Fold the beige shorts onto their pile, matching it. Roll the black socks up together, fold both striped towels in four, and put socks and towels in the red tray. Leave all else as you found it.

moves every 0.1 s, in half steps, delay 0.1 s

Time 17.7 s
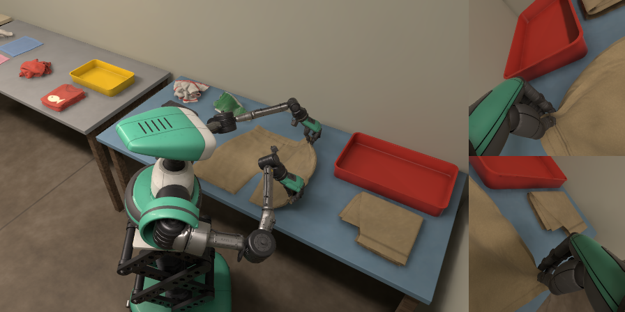C543 R556791501500600500599500489000t516537624i521551626m505550626r488547622l472549609e516763422 L592802597501600501403500525000t515463624i522449626m502451626r488453622l472451609e488766590

R476466515500494500500e509456504 L489488506
R484478511e505470503 L493492505500498500500
L496496503
R498500500
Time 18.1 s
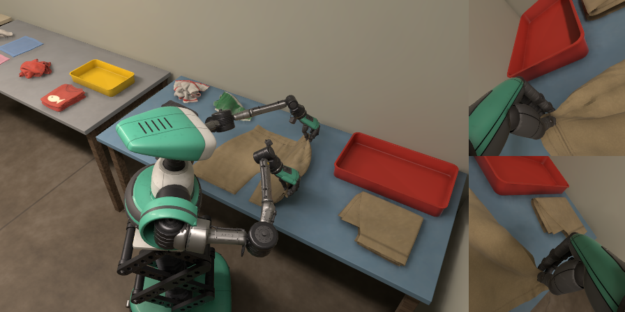C543 R552785504500600500600500493000t516537624i521551626m505550626r488547622l472549609e518755422 L590800598501600501403501524000t515463624i522449626m502451626r488453622l472451609e486765592

hold
hold
hold
B497502500
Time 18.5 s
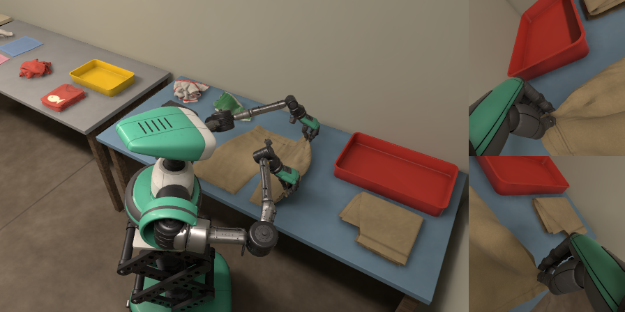C543 R552785504500600500600500493000t516537624i521551626m505550626r488547622l472549609e518755423 L590800598501600501403500524000t515463624i522449626m502451626r488453622l472451609e485765592

B491506500
B483512500
B474518500
B466524500
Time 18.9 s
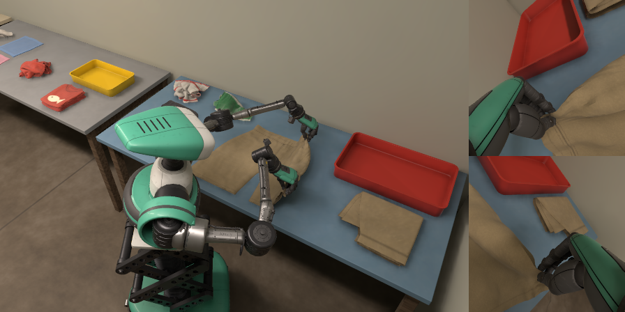C543 R549785506500600500600500493000t516537624i521551626m505550626r488547622l472549609e515755425 L588800600500600501403500524000t515463624i522449626m502451626r488453622l472451609e482765594

B460528500
B457530500
B454532500
B453533499
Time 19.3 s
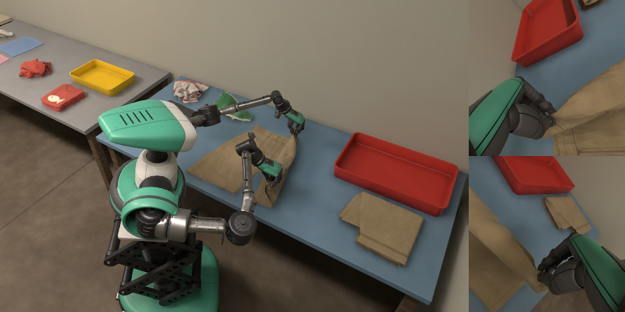C543 R533785517500600500600500493000t516537624i521551626m505550626r488547622l472549609e500755435 L572800611501600501403500524000t515463624i522449626m502451626r488453622l472451609e467765604

B454533499
B456530500
B460528500
B466524500
